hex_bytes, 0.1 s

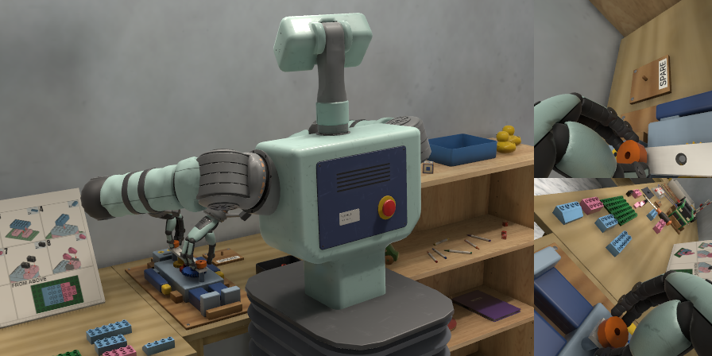R -175 655 1596, 1 100 1, -85 1 -53, 32, tips 13 17 105, 20 61 105, 6 61 105. L -260 655 1736, -1 100 -1, -36 -1 -93, 19, tips 15 -23 104, 21 -54 105, 5 -56 105. Base. Camera 754, 0 27 96, 100 2 0

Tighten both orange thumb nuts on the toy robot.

8008008008028085D29AF8008008008008008008008008007FC7FF7FE8077FFA2FF34800800800800800800800800800800800800
